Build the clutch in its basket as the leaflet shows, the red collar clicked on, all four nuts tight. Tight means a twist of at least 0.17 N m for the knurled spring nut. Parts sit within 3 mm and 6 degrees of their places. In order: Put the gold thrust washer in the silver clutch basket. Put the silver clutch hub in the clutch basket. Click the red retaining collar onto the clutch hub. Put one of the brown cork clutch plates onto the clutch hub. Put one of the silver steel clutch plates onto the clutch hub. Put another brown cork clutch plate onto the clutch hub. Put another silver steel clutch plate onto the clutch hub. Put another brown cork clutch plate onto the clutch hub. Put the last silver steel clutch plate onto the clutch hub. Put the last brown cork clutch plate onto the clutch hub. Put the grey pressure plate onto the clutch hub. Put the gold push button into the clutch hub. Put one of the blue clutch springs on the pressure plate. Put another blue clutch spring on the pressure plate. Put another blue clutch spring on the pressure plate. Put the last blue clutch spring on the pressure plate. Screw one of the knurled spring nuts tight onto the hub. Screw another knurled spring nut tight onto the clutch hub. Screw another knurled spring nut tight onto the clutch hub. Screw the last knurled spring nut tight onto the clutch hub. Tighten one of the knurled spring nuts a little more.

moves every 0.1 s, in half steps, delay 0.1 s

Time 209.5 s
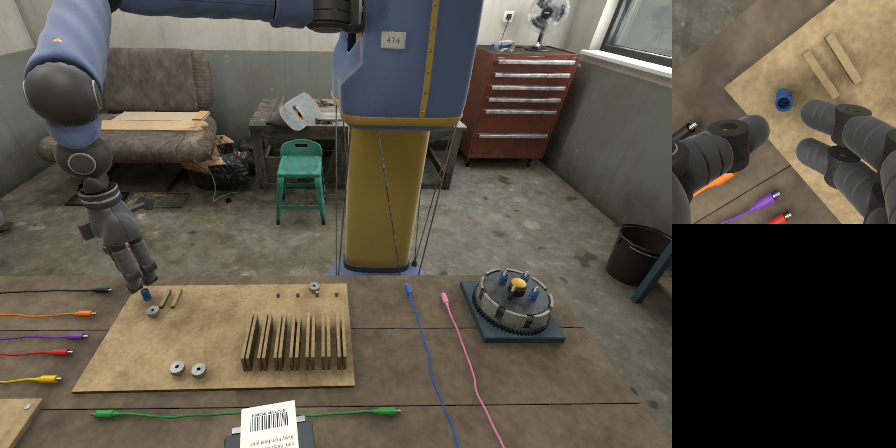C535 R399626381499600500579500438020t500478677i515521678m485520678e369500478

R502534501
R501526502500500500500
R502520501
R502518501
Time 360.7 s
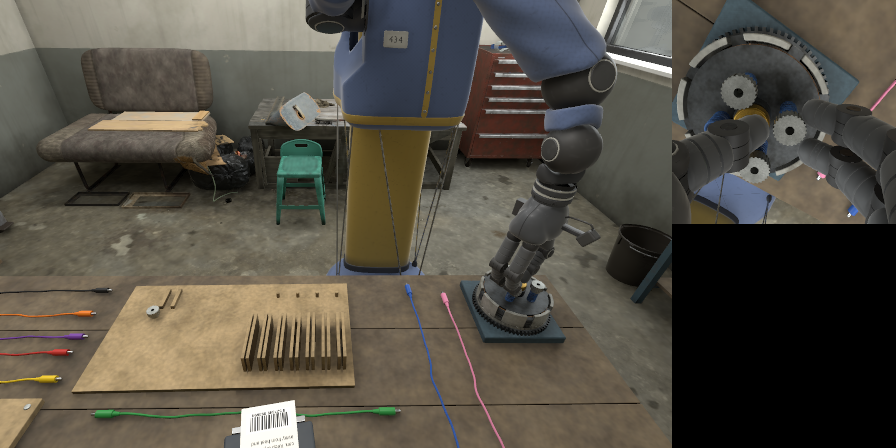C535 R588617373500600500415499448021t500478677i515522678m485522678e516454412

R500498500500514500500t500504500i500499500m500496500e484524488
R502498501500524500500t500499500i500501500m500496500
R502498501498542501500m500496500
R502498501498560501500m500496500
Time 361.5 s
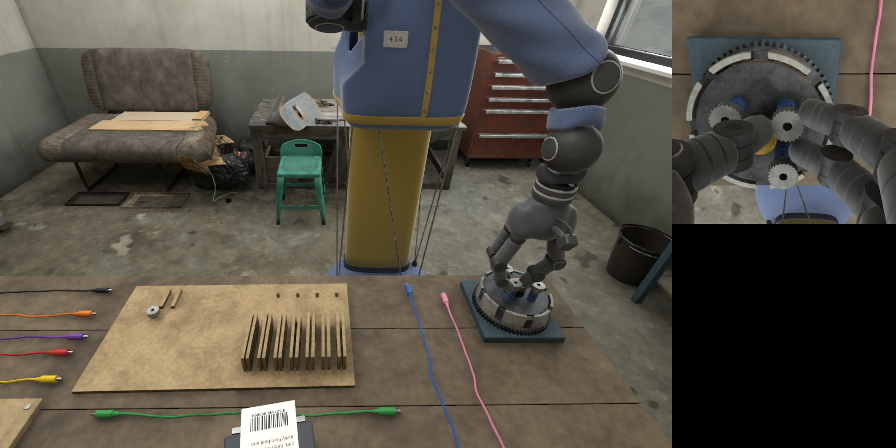C535 R589617373499600500401499513013t500482677i515520679m485515677e506464406

R500500494500602500500
R499500498498602501500i500493498m500497499
R498500499498602501500t500507498e482548486
R498498499500602500500m500496499
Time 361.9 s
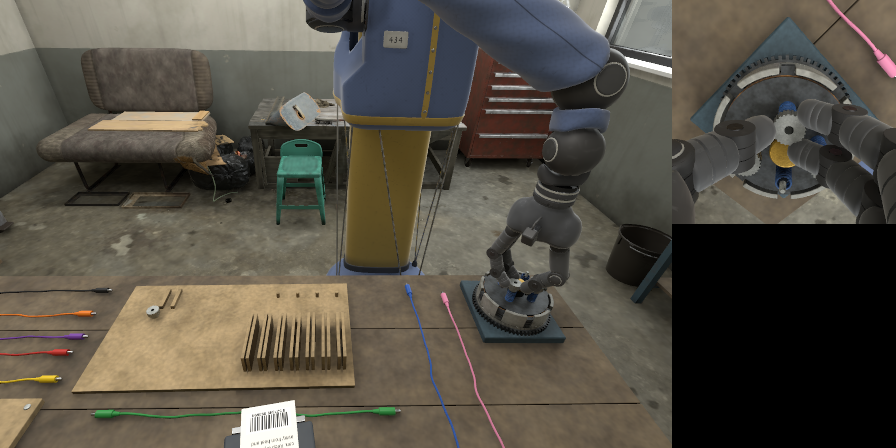C535 R589617372500600500439500579011t500483676i515518678m485514677e499474403

R498500501500602500500
R496500501500602500500e485542492
R496500501500602500500
R497500503500600500500
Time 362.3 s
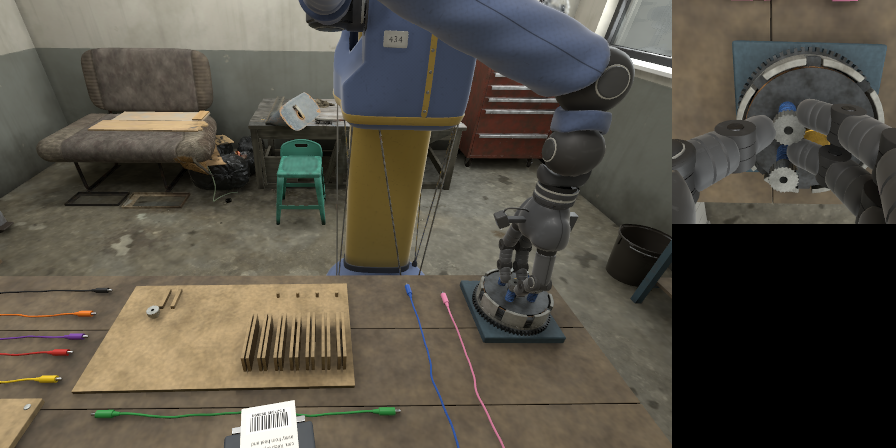C535 R589617371500600500512500599011t500483676i515518678m485514677e495483401

R497500503500598500500
R497500503498596501500e490540494
R497500505498596501500
R497502505500596500500
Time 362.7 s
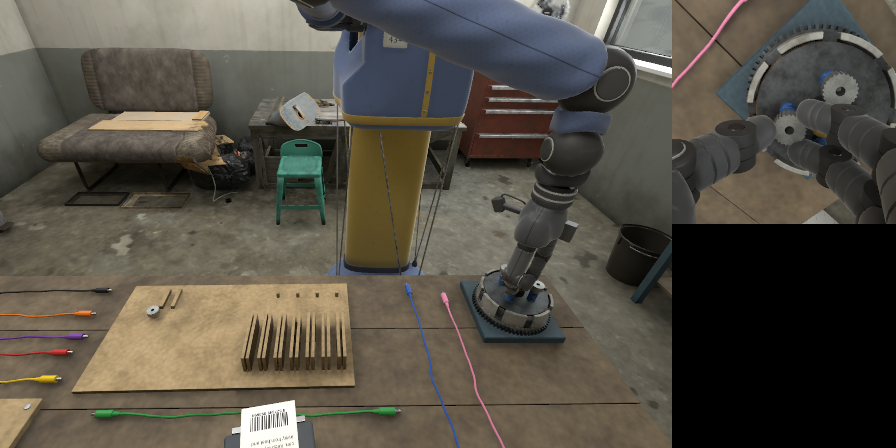C535 R588617371500600500577501563011t500483676i515518678m485514677e490492399

R499500504500596500500e491538496
R500500506500596500500
R500500506500596500500e498530499
R502500506500596500500
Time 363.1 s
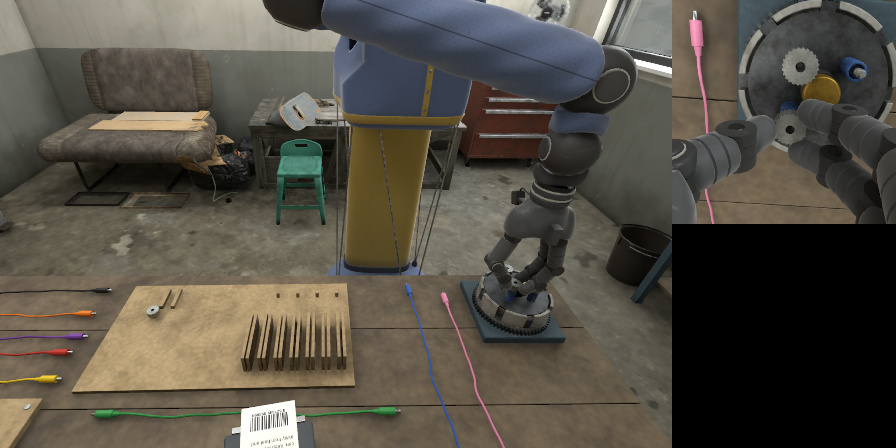C535 R588617372500600500600500495011t500483676i515519678m485514677e488500399

R502500506498596501500
R503500505498592501500e499524498
R503502505500578500500e508484500
R503500503500558500500e517452502
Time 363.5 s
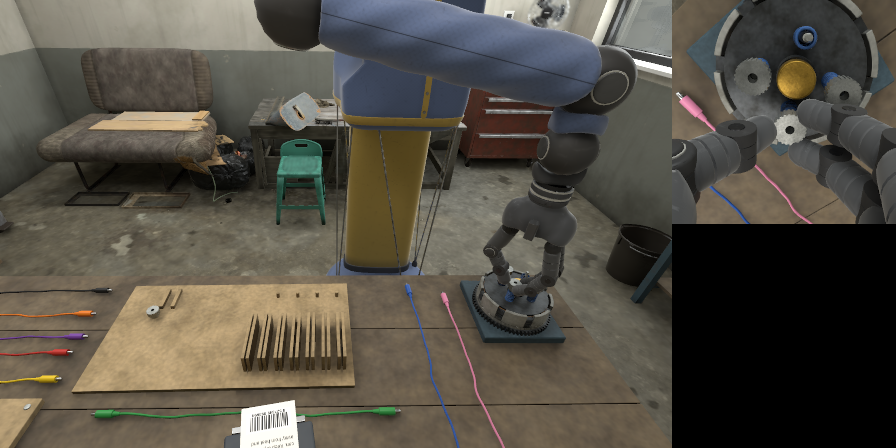C535 R588617373499600499571500429011t500483676i515518678m485514677e486506398

R503500503500532500500
hold
Rt500505498i500495499m500496498
Rt500506498m500495498
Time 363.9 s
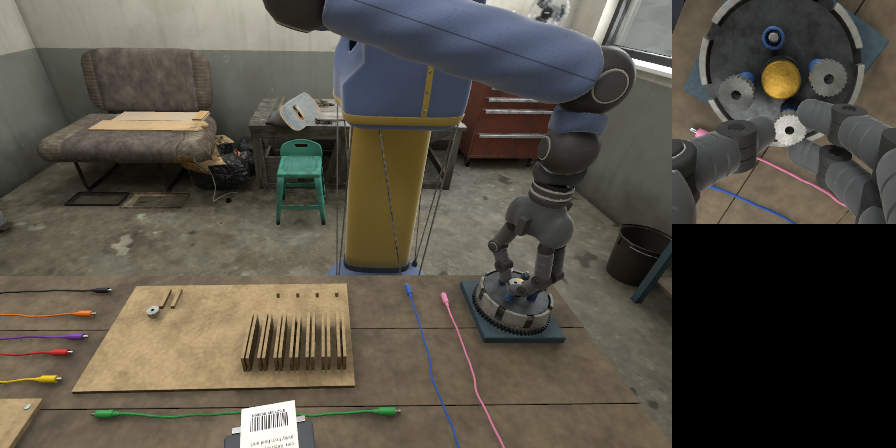C535 R588617373499600500548500412011t500483676i515518678m485514677e488499399

R502498501t500504499i500496499m500497499e506492500
R503490503500496500500t500501500i500499500m500499500e509478502
R503484503500490500500t500499500i500501500m500501500e511464503
R502482501498474501500t500498500i500502500m500502500e514454505
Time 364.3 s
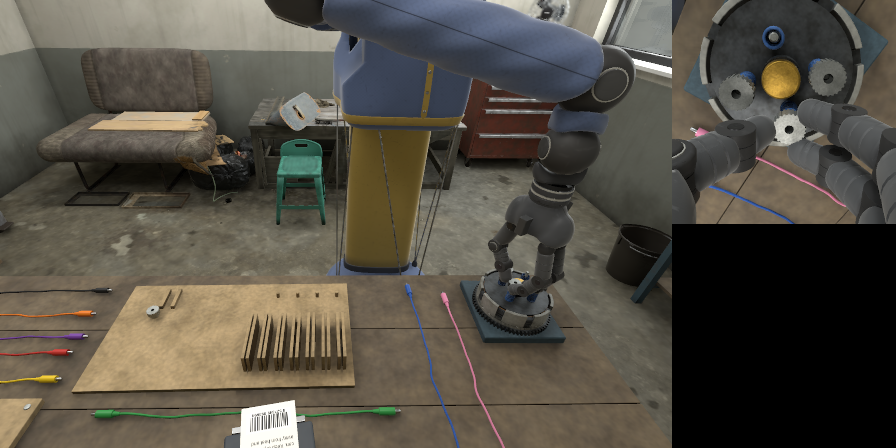C535 R588616373499600500549500413012t500482677i515519679m485514677e488497399

R502482501498454501500t500497499i500503499m500504499e512458505
R502490499500430500500t500496499m500505500
R499496498502412501500t500497500i500501500m500505501
R499498498501410502500e514470505
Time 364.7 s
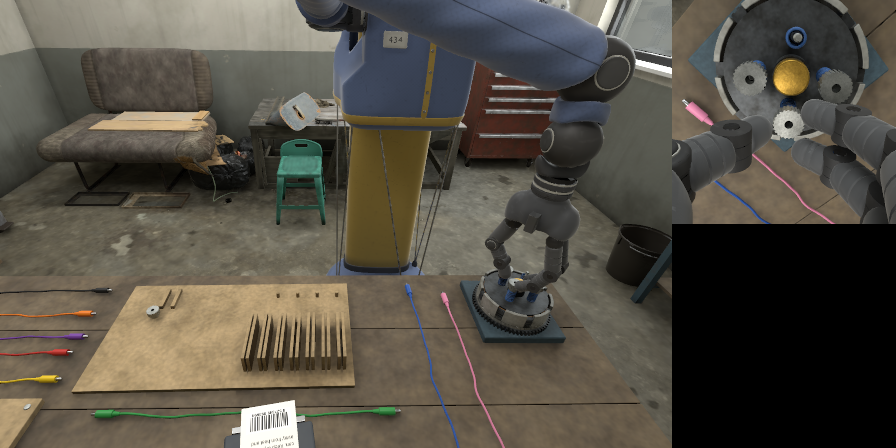C535 R588614373499600499576500435018t500479676i515522678m485517677e491487400

R502498499500414500500
R504496501501414502500m500501500e509488502
R504496501501408502500m500501500
R504498499501404502500e522470506
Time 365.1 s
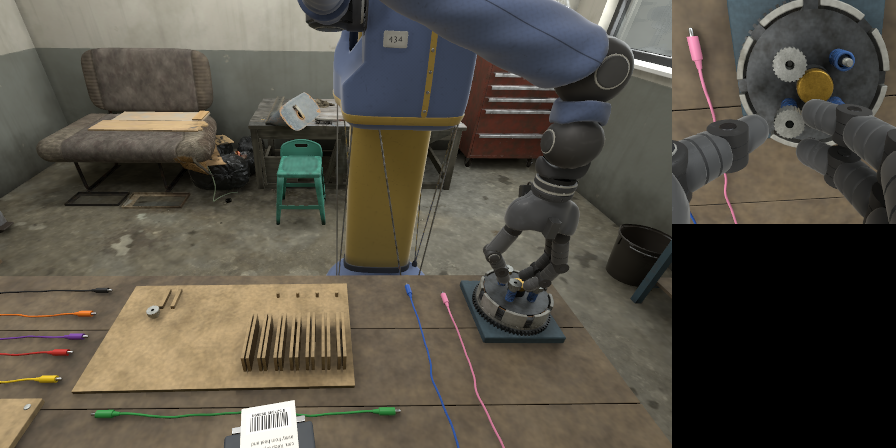C535 R587614372499600500600501497021t500477677i515522678m485520678e493482401

R504498499500402500500
R504496501500404500500
R504496501501402502500e528462511
R504498501501398502500
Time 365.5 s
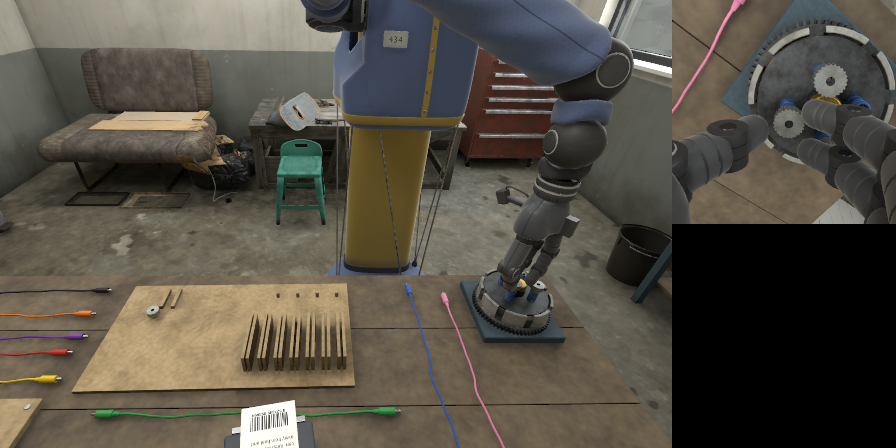C535 R588614371499600500575501566022t500477677i515522678m485521678e497474403

R504496501500396500500e532462512
R505496503500398500500
R505498505500398500500e535462515
R505498503498400501500
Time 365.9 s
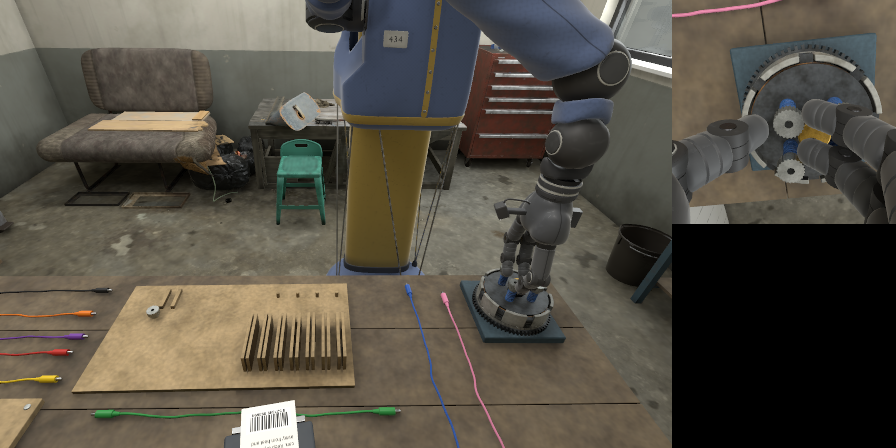C535 R588614371499600500506500600022t500477677i515522678m485521678e504464406

R503498505499400502500
R502498506501398502500e540466518
R503496503501396502500
R503496505500394500500
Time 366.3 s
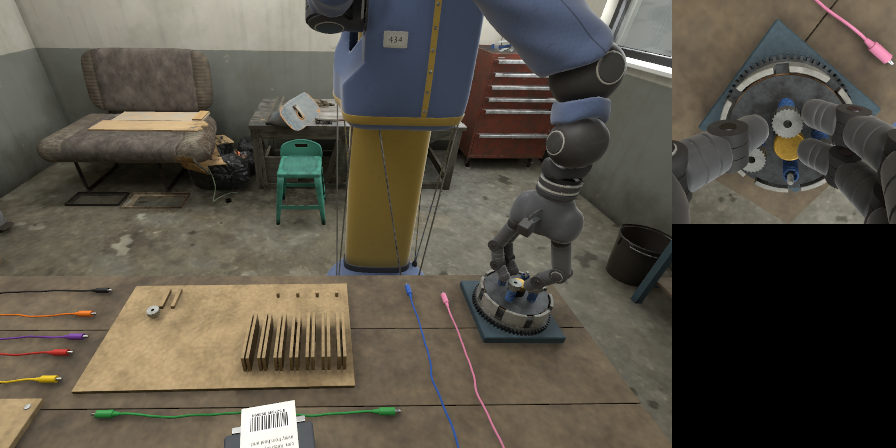C535 R589614372499600500434500575022t500477677i515522678m485521678e513455411

R502498506500392500500e545468523
R502498506501394502500
R499500504501400502500e520494507
R499502504500414500500e474524482
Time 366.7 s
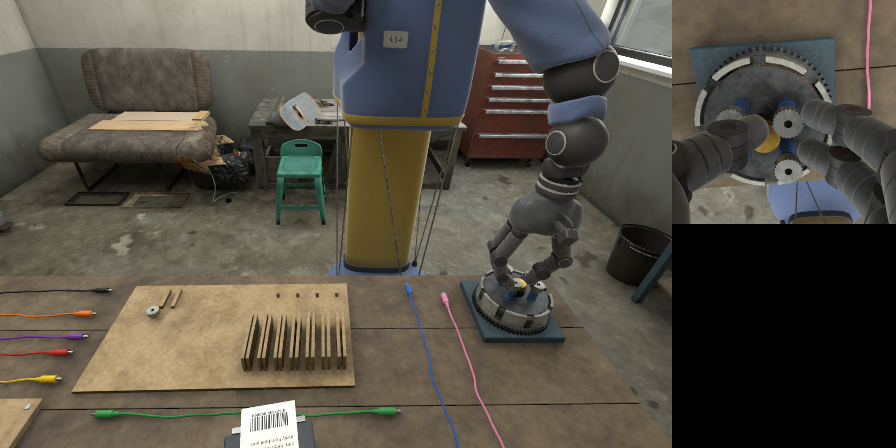C535 R589614373499600500400499502022t500477677i515522678m485521678e523447417

R497510503500432500500e462540473
R496516501500454500500e475540476
R501512502500474500500e488530485
hold
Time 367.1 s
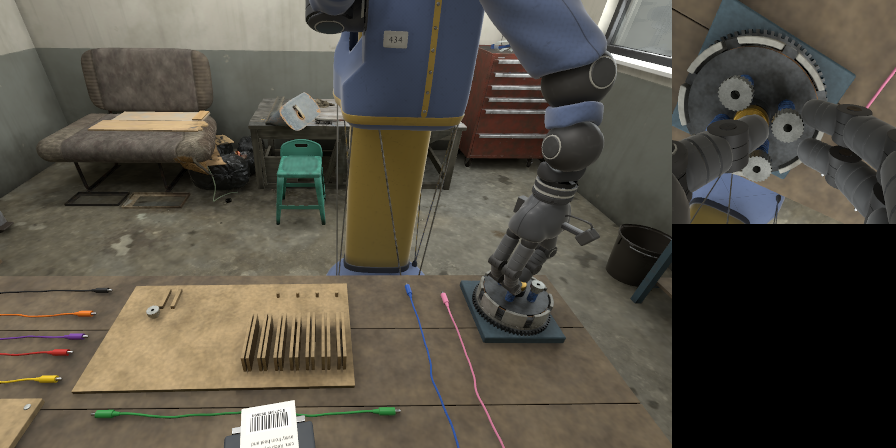C535 R588616373499600500413499451022t500477677i515522678m485521678e518452413

hold
R501498504
R501500502t500502500i500498500m500499500
R501500502500504500500t500505500i500495500m500495500e496514493
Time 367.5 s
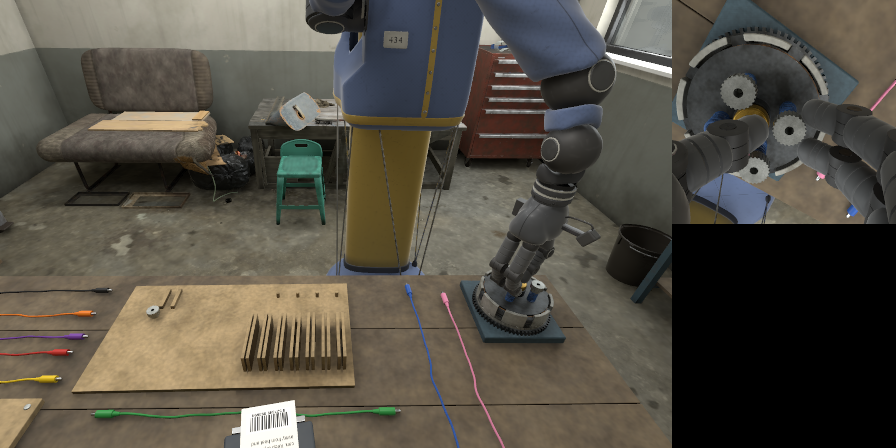C535 R588617373499600499415499447022t500477677i515522678m485521678e517453412

R502498501500508500500t500505500i500495500e489520489
R502498501500516500500t500505500i500494500m500495500e486522487
R501498502500524500500t500499500i500500499m500495500
R502498501500542500500m500495500
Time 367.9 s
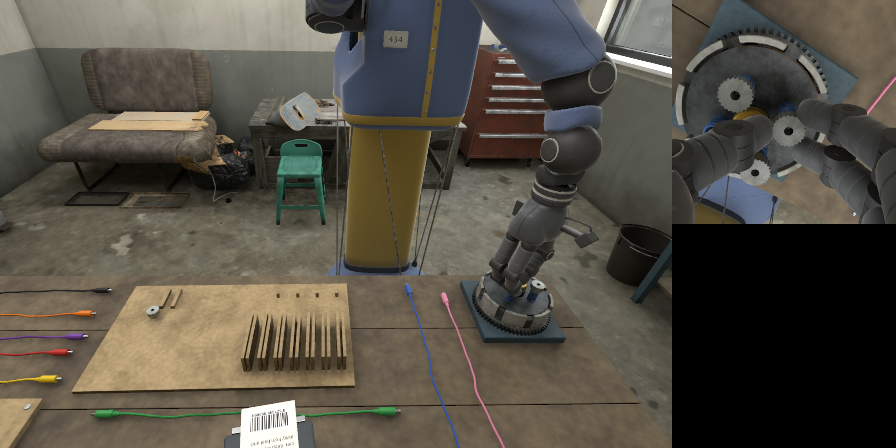C535 R588617373499600500412499453014t500481677i515518679m485517678e515455411

R502498501500562500500t500499499m500495500
R504498499500580500500t500504499i500497500m500499500
R503498497500594500500t500507498i500495499m500497498
R503498497498600501500t500508498i500492498m500495497e473546482
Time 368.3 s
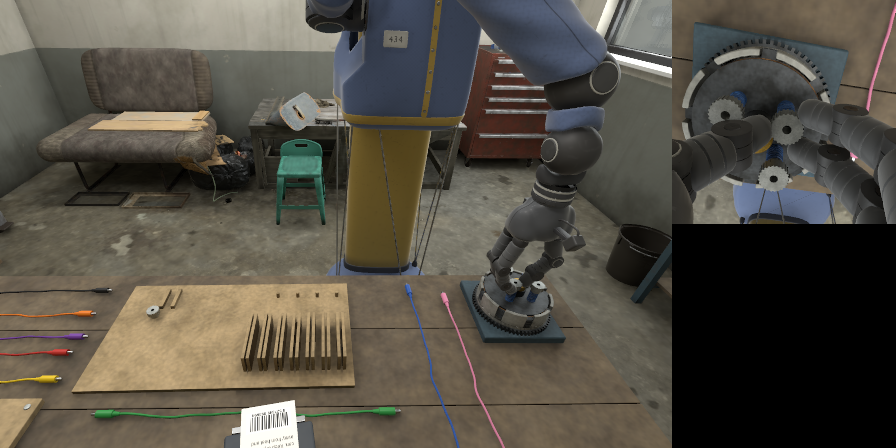C535 R589617373499600500400499496013t500481676i515519678m485514679e509461408

R501500496498602501500i500491497
R501500496500602500500t500508497m500497499
R499498496499602498500e475548484
R497498497498602501500
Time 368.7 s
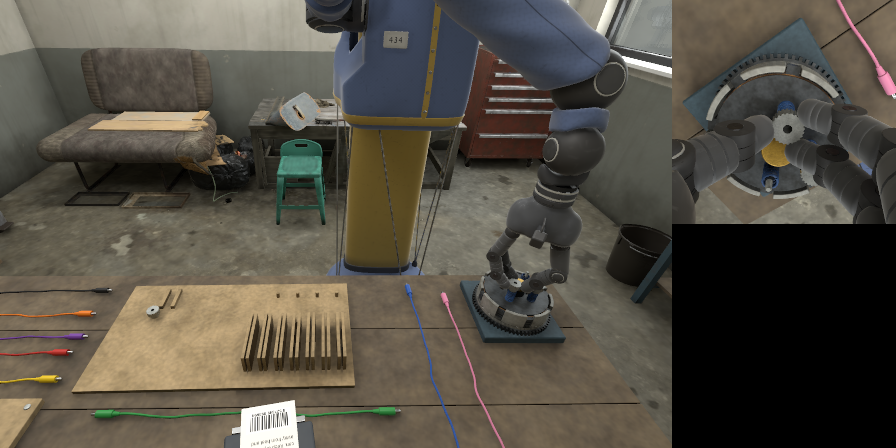C535 R589617372499600500426499567011t500482677i515519678m485512677e502471404

R498500499498602501500
R498498499500602500500e478546489
R496498499500602500500
R496500501498602501500
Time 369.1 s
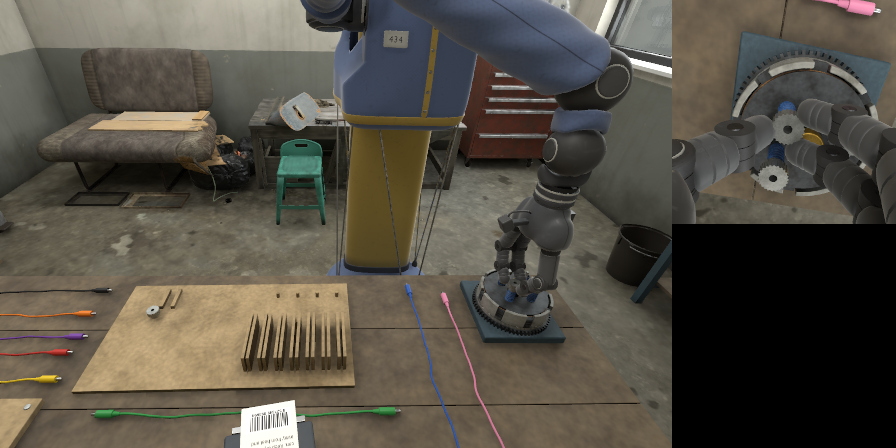C535 R589617372499600500494500600011t500482677i515519678m485512677e497480401

R494498502498598501500e481542493
R494500502500598500500
R497502503500598500500e484542494
R499502504498596501500
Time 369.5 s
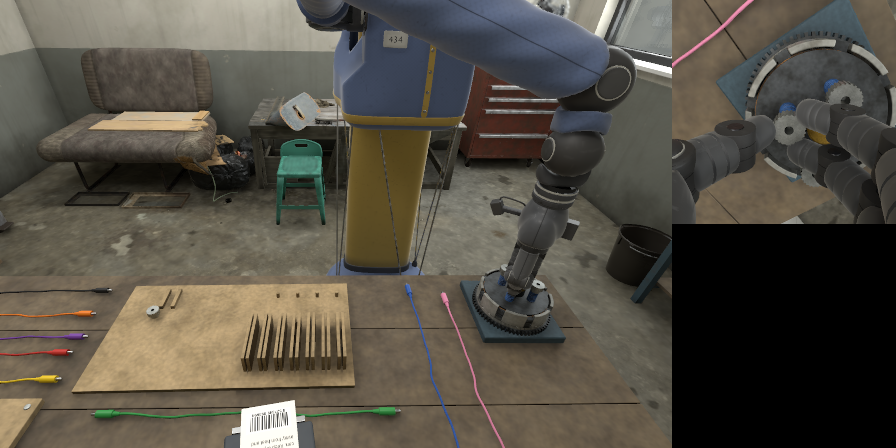C535 R588617371499600500566500576011t500482676i515518678m485514678e492489400

R497500505498596501500
R497500505498596501500e489536497
R500500506498596501500
R502500506500596500500
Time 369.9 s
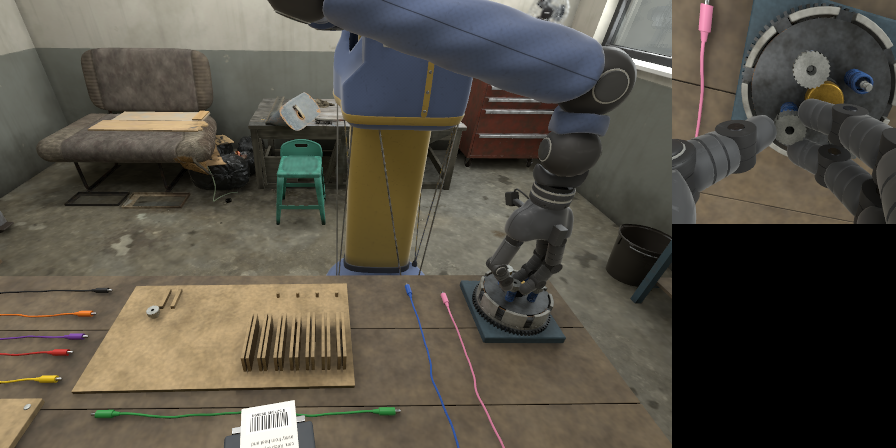C535 R588617372500600500599500512011t500483676i515519678m485513678e488497399

R502500506500598500500e493534498
R502500506500596500500
R501500504498590501500e502518499
R503502503498578501500e515480500
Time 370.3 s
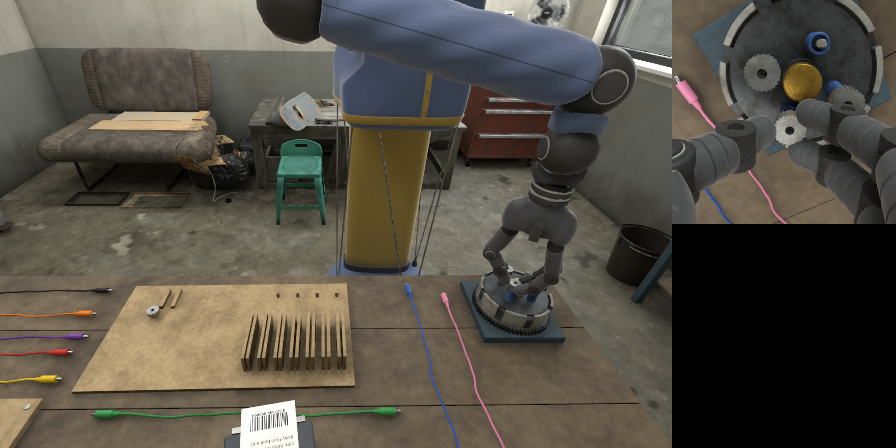C535 R588617373500600500581500441011t500483676i515517678m485514678e486504399

R503500503500558500500e517454502
R503498503500530500500
Rt500506498i500492497
Ri500491497
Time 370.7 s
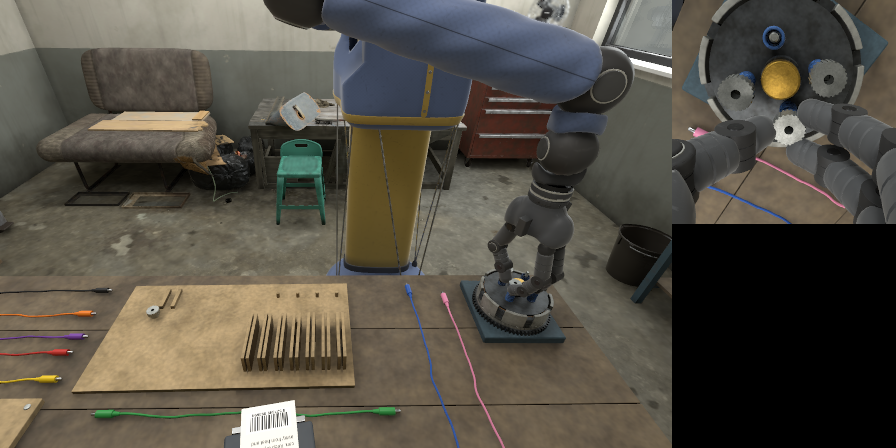C535 R588617373500600499549500413011t500483676i515519678m485513678e488498399

Ri500492497
Rt500504499i500495498m500498499e506492500
R503490503501496502500t500501500i500499500m500499500
R503482503501488502500t500499500i500501500m500501500e511466503
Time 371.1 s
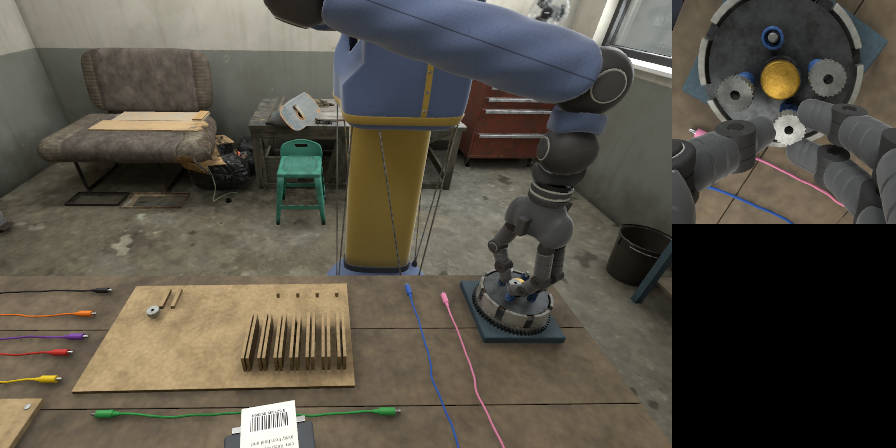C535 R588617373500600499549500413011t500482676i515519678m485513678e488497399

R502480501500472500500t500498500i500502500m500502500e512452505
R501480502500452500500t500496499i500503499m500503499e510458506
R500490500500428500500t500494500i500506500m500509500e512466505
R501498498500412500500t500495500i500503500m500509500
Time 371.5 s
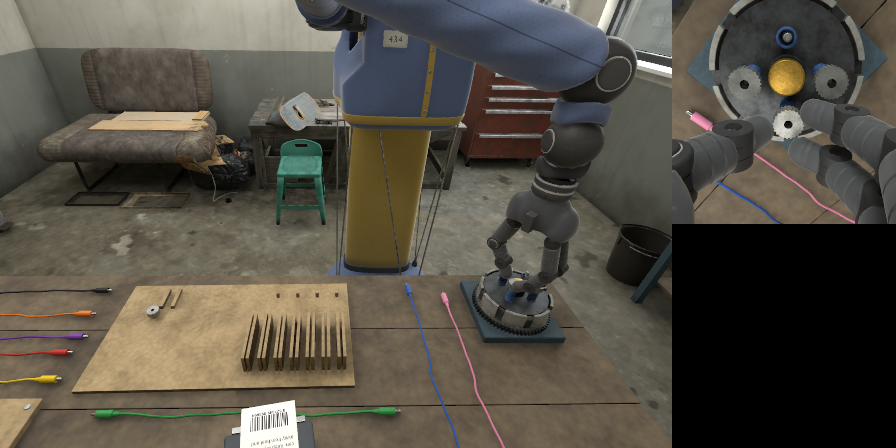C535 R588614373499600500566500425016t500480677i515521678m485515678e491488400

R501498498501412502500
R502498499501414502500t500498500
R502498501500412500500
R502496499500408500500
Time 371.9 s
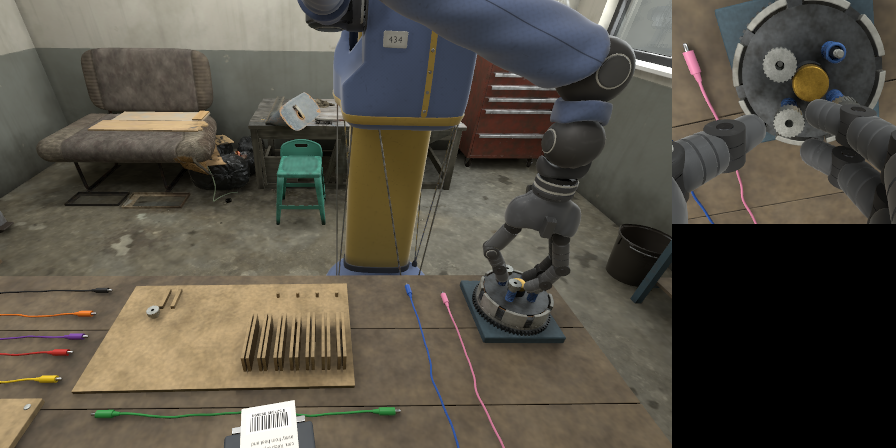C535 R587614372499600500598501482026t500475677i515524678m485524678e493481401

R504496499501406502500
R506498500501402502500
R506498500501400502500e525466510
R504498501500400500500
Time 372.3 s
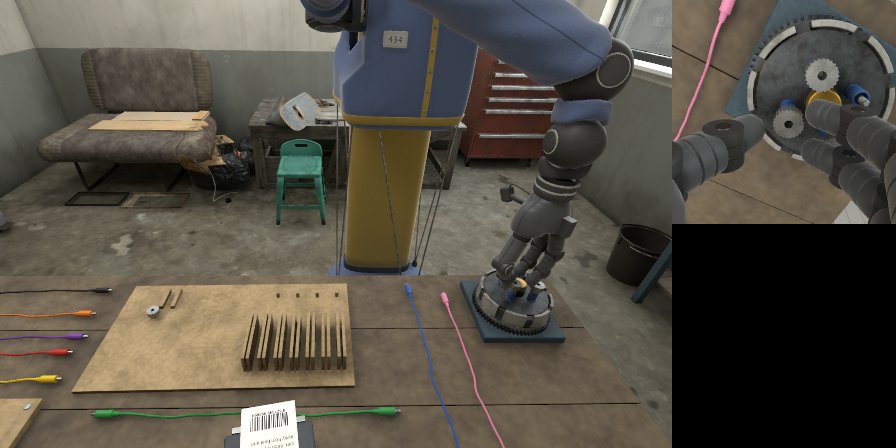C535 R588614372499600500585501553027t500474677i515524678m485524678e497475403

R504496501500400500500e528462511
R503498503501400502500
R505496503499398502500e537462515
R505498503500398500500
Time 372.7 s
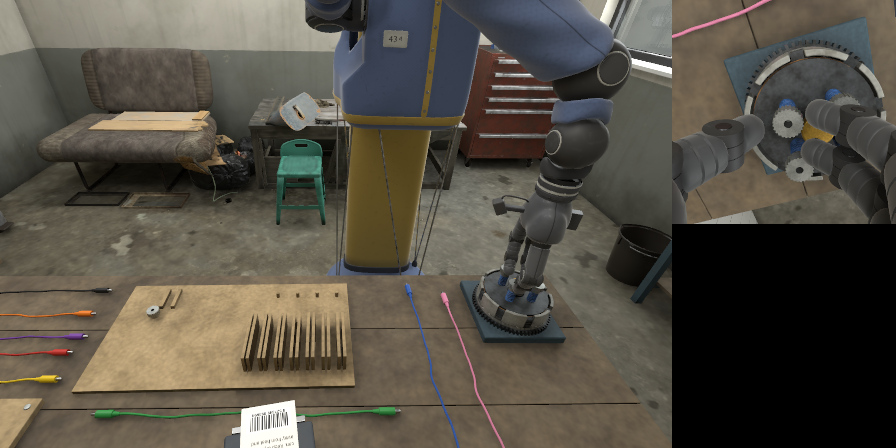C535 R588614372499600500524500597027t500474677i515524678m485524678e504465406

R505496503500398500500e536464517
R503496503500398500500
R503498505501398502500
R503498505501398502500e547466521
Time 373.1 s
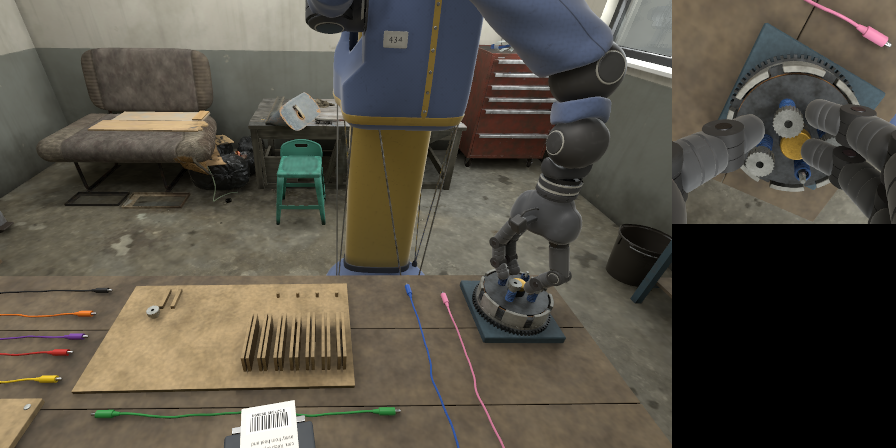C535 R589614372499600500447500585027t500474677i515524678m485524678e512456410

R503498505500394500500
R502496506500392500500
R502498506500394500500
R502500506501404502500e520496507
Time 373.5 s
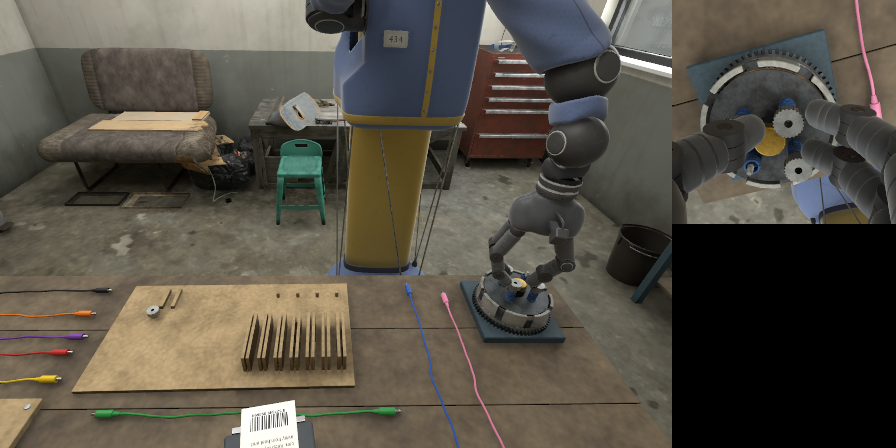C535 R589614372499600500402499520027t500475676i515524678m485524678e521448415

R499502504501414502500e481524484
R499510502500434500500e466538474
R496518501500454500500e475538478
R501514502500476500500e490528486
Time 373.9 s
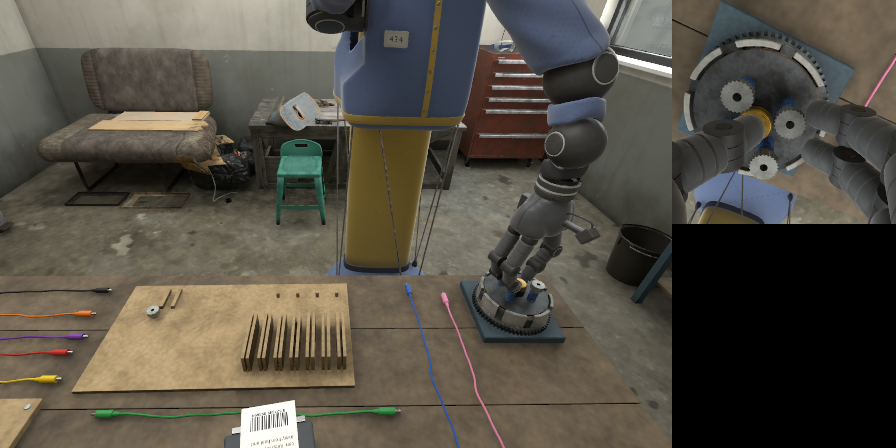C535 R588615373499600500410499457027t500475676i515524678m485524678e520450414

Re496514493
hold
hold
R501498502500504500500t500502500i500497500m500498500e492514492
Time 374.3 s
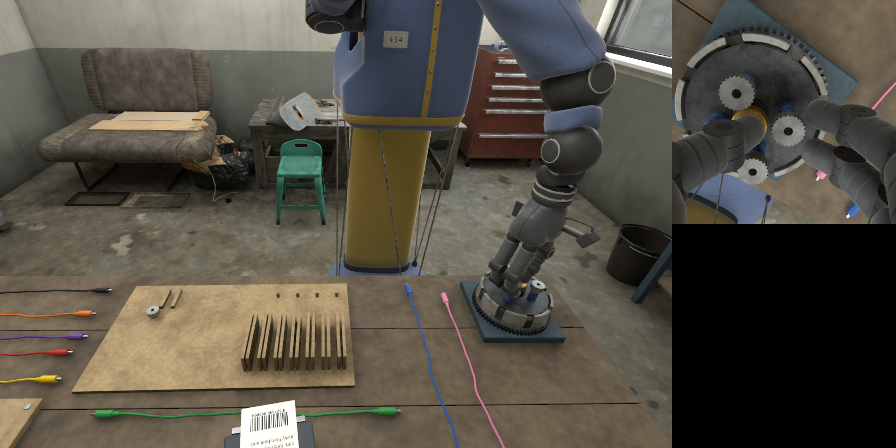C535 R588617373499600500415499447027t500475676i515524678m485524678e518452413

R501498502500508500500t500505500i500494500m500495500e484522488
R502498501500508500500e489518490
R502500501500508500500t500505500i500494500m500495500
R502498501498516501500t500505500i500499499m500495500
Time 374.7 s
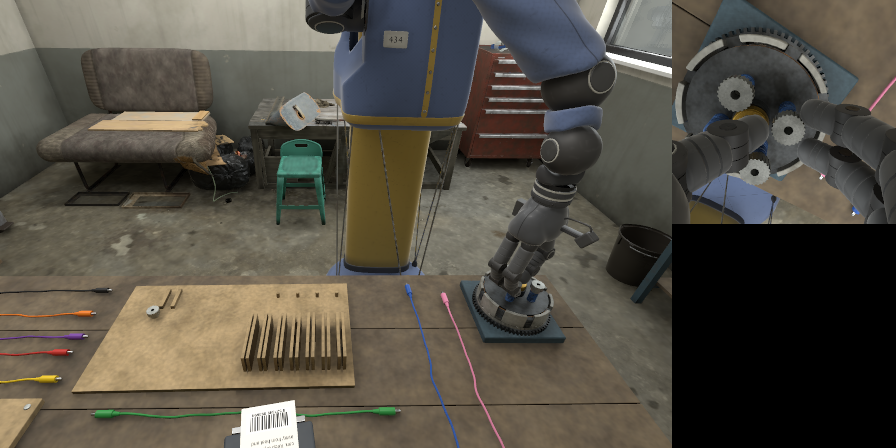C535 R588617373499600500413500451019t500478676i515520678m485520678e516454412

R502498501498528501500t500501500m500495500
R502498501500548500500t500499500m500495500
R502498499500568500500t500502500i500498500m500500499
R502498499499586498500t500505498i500496499m500498499
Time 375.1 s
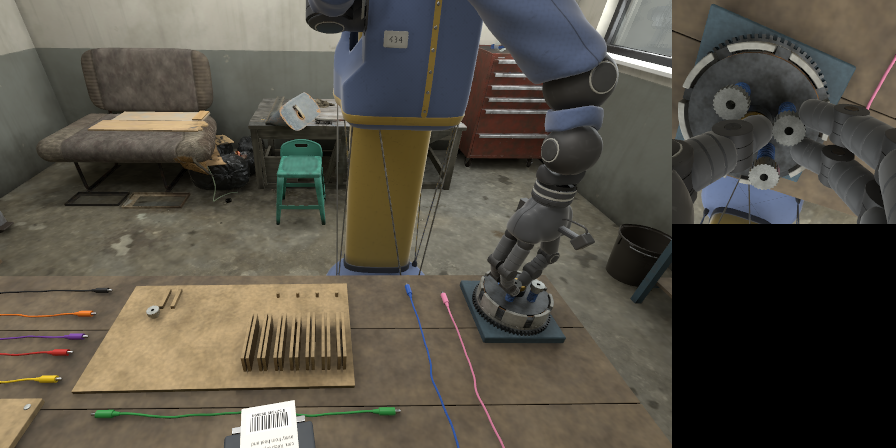C535 R589617373499600499404499473015t500480677i515520678m485516678e513457410

R503498497499600498500t500508497i500494498m500497498e468546480
R502500493500606500500i500492498m500496499
R502500491498604501500
R499500496500602500500i500491497
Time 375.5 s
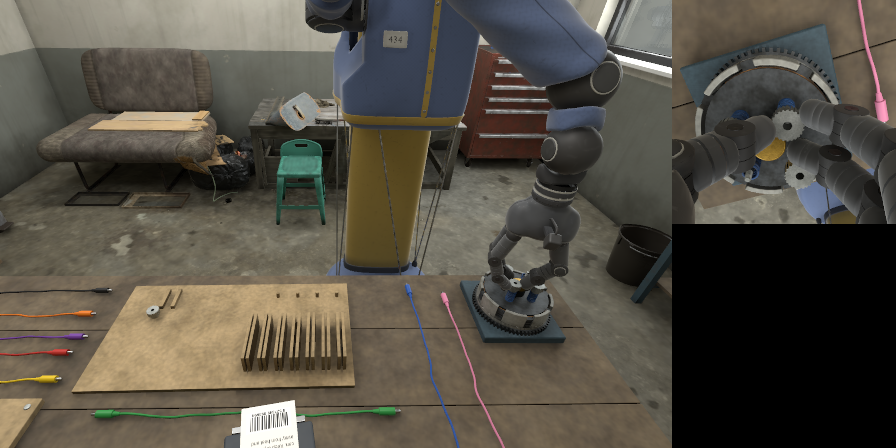C535 R589617373500600500409500542011t500483676i515520678m485513677e506466406

R497498497500602500500e476546486
R497500497500602500500
R498500499498602501500
R496498499498602501500e480544489
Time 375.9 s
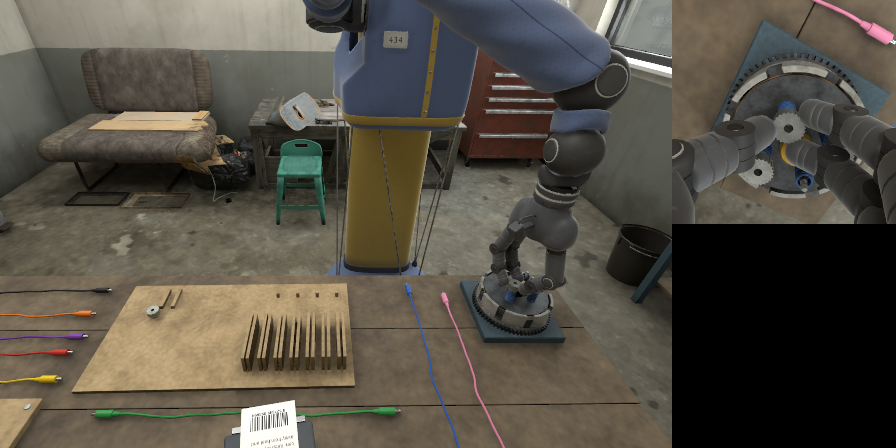C535 R589617372500600500466500594011t500483676i515519678m485512677e499476403

R494498500500600500500
R494500502500598500500
R495500503500598500500e481544493
R497500503498598501500
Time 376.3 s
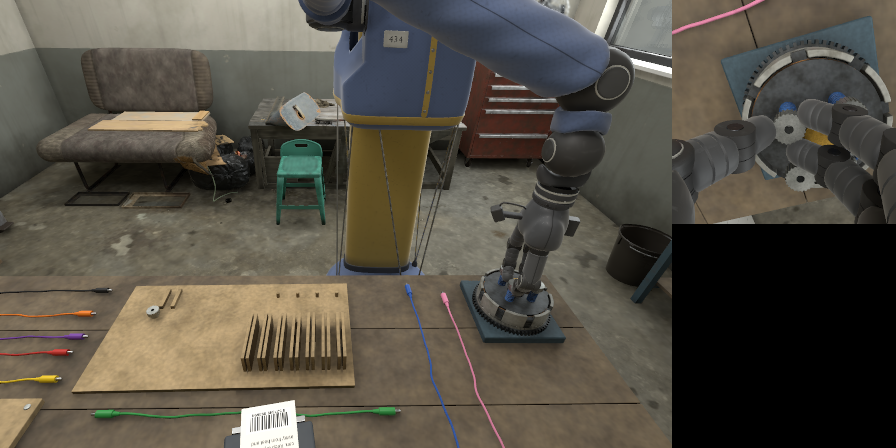C535 R588617371500600500540500592011t500483676i515519678m485513677e494485400

R499500504498596501500t500506498i500494498m500495497
R501500504498598501500i500496499m500494498e488540495
R501502502500596500500
R501500502500596500500m500492497e491536496
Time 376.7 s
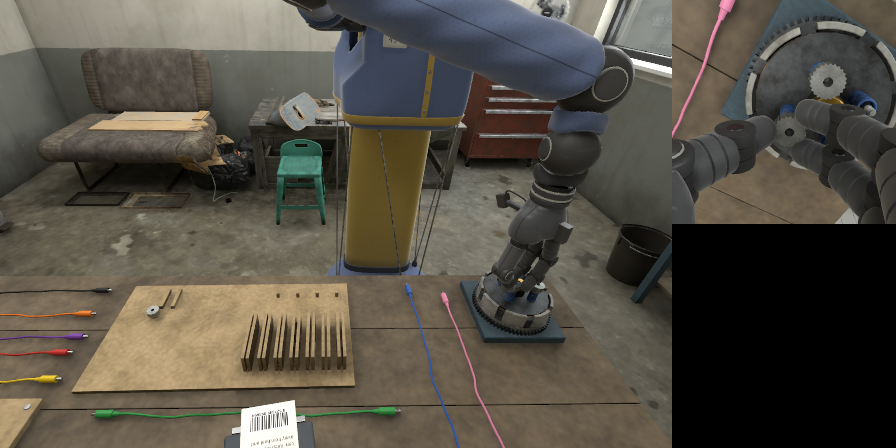C535 R588617372499600499592501539011t500483676i515517678m485516677e490493399

R501500504500596500500
R501500504498596501500
R501500504498596501500e493536498
R501500504499596498500
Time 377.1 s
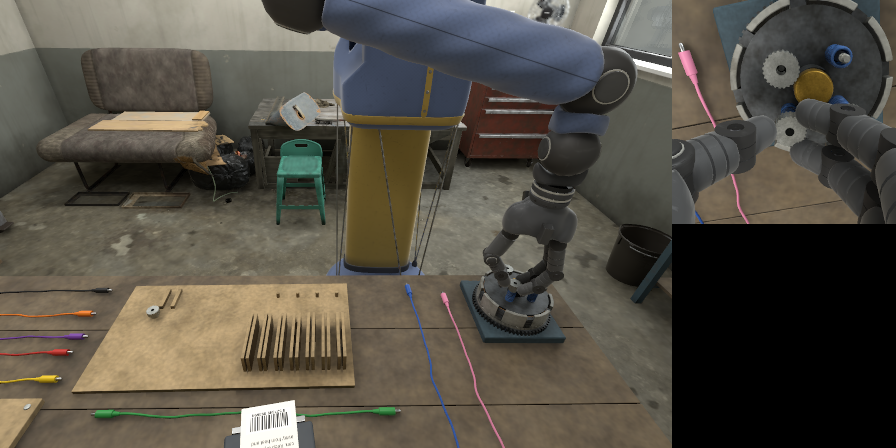C535 R588617372499600500595501467011t500483676i515517678m485516677e488501399

R501500504499586498500e500504500
R501500502500570500500e517458502
R502500501499546502500e521452503
hold
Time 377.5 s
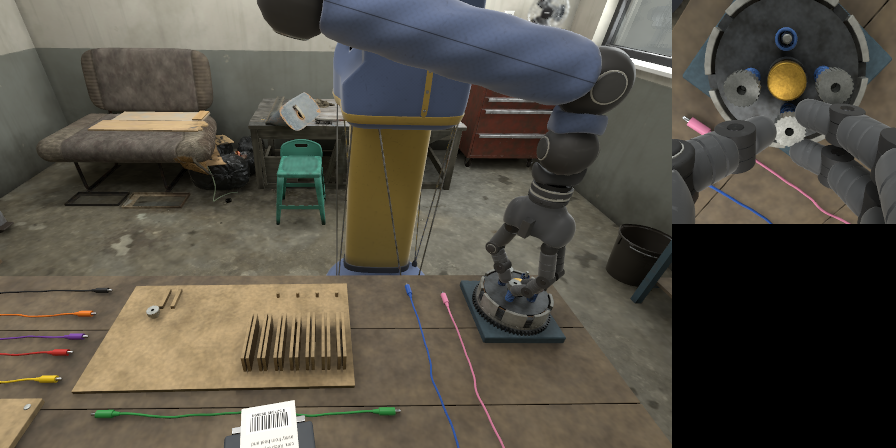C535 R588617373500600500556500417011t500483676i515517678m485515677e488500399

R501498502500504500500
hold
Rt500504499
R500494500500496500500t500502499i500498499m500497499e506492500
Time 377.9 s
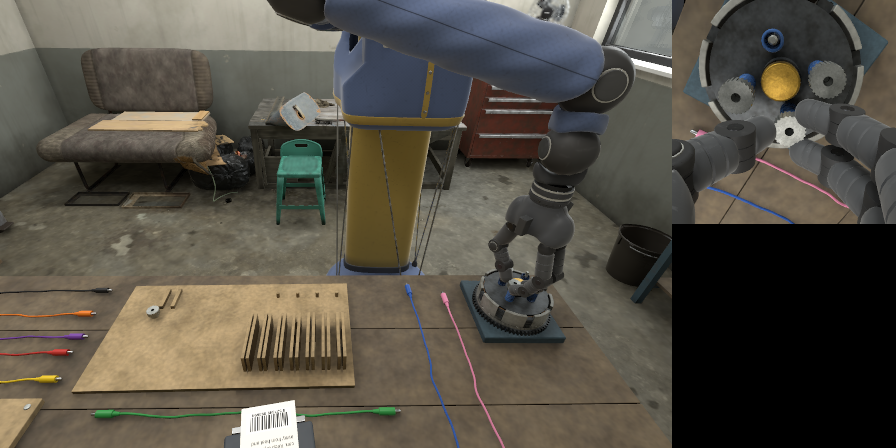C535 R588617373499600500548500412011t500483676i515517678m485515677e489497399

R500486500500494500500t500499500i500501500m500501500e507474502
R500482500498482501500t500499500i500502500m500502500e514456505
R501482502498464501500t500498500i500502500m500504500e510454506
R502486501500440500500t500497500i500502500e512464505
